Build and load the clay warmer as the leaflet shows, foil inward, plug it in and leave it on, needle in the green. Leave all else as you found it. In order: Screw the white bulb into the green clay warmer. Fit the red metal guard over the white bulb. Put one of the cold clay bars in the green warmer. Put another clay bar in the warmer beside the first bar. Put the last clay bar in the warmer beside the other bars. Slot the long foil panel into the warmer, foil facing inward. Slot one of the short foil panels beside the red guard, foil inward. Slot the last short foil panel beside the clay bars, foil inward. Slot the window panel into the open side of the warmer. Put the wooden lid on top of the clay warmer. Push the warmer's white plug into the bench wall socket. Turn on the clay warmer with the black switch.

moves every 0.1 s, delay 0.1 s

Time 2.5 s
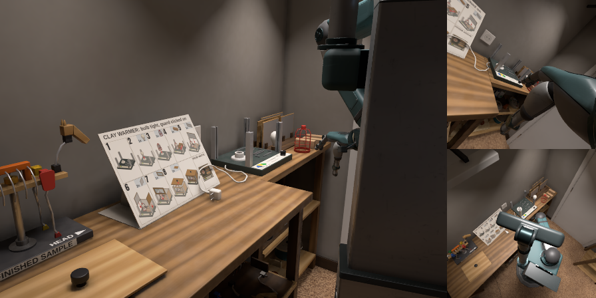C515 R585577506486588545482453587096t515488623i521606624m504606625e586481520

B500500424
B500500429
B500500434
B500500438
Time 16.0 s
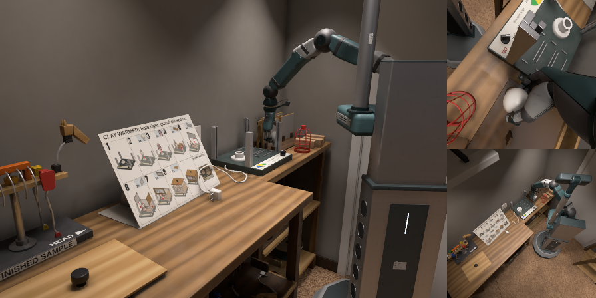C515 R563597667543580542443560445058t515506625i521580625m504578626e605480619

Rt500515499i500492499m500497499
R500500500i500492499m500496499
Rt501514499i499490499m500494499
hold
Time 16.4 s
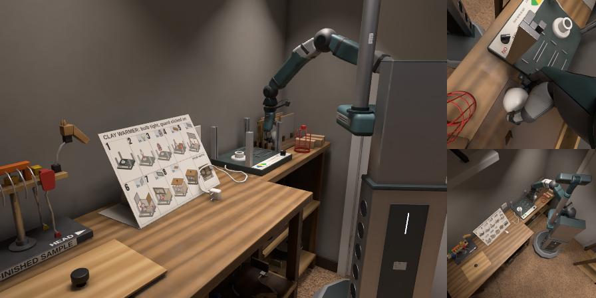C515 R563597668543580542443560445055t515509624i521579625m504578625e605480619

hold
R500492500
R500483500
R500471500
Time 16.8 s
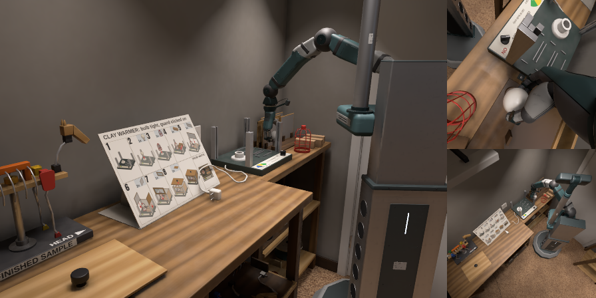C515 R563593668543580542443560444055t515508624i521579625m504578625e606478618

R500462500
R500454500499499499500
R498450497499497499500
R491453488500489500500
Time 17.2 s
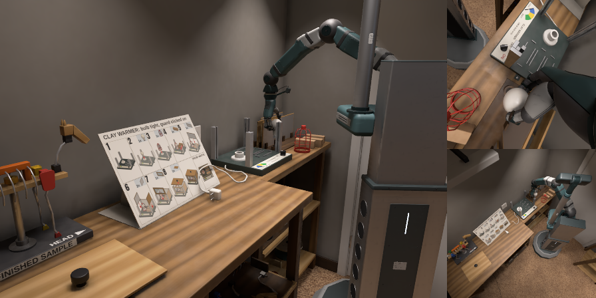C515 R563575667543580543444560443055t515508624i521579625m504578625e610469614

R484461478500480500500
R479476470500473500500
R476489468500469500500
R475497467500467500500
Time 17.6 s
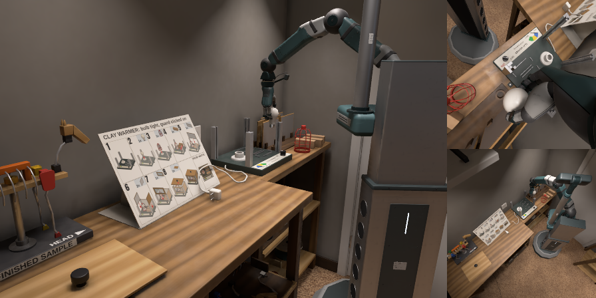C515 R554564657524580555468560427055t515508624i521579625m504578625e610461605

R475499466500467499500
R475500467500468499500
R475500467500468500500
R474500467500468500500
